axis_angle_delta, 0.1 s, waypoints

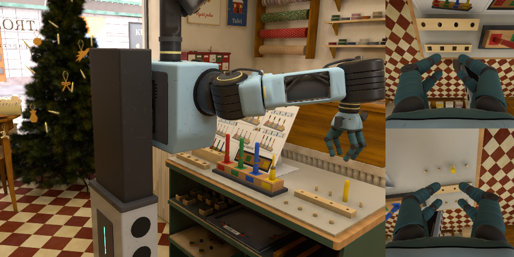R 507 -292 172, 0 1 -100, -12 -99 -1, 32, tips 19 -24 131, 19 24 131, -19 24 131, -19 -23 131. L 371 281 195, 0 -1 -100, 0 -100 1, 30, tips 18 23 131, 19 -23 131, -19 -23 131, -19 23 131. Base. Camera -482 -801 481, 59 77 -23, 79 -61 1

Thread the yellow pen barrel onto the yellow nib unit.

right position: 0.5 -1.3 -6.5; rotation: -0.05 -0.05 1.00 7.3; thumb: 0.0 0.0 0.0; index: 0.0 0.1 0.0; middle: 0.0 0.0 0.0; ring: 0.0 0.0 0.0
left position: 0.0 0.0 0.0; rotation: 0.91 0.16 -0.37 0.5; gripper: 3.1; thumb: 0.0 0.2 0.0; index: 0.0 0.0 0.0; middle: 0.0 0.0 0.0; ring: 0.0 0.0 0.0
base: 0.0 0.0 0.0
